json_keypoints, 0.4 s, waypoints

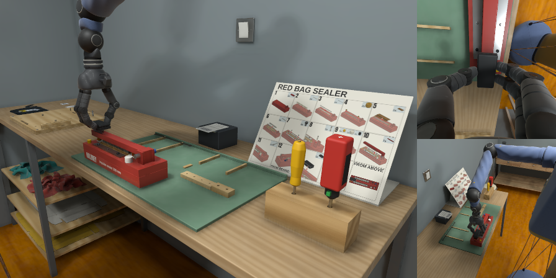R 537 146 142, -1 -2 -100, -98 -19 2, 33, tips 0 -29 176, 15 27 178, -15 27 178. Camera 260 -917 406, 54 79 -30, 82 -57 0
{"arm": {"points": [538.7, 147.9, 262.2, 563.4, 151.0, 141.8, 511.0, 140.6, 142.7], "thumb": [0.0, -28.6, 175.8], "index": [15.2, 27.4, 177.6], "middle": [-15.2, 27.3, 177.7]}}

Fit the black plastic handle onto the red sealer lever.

{"arm": {"points": [538.8, 148.0, 260.6, 556.3, 149.4, 140.3, 518.4, 141.9, 140.9], "thumb": [0.0, -0.1, 163.9], "index": [15.2, 2.8, 168.9], "middle": [-15.2, 3.0, 169.2]}}
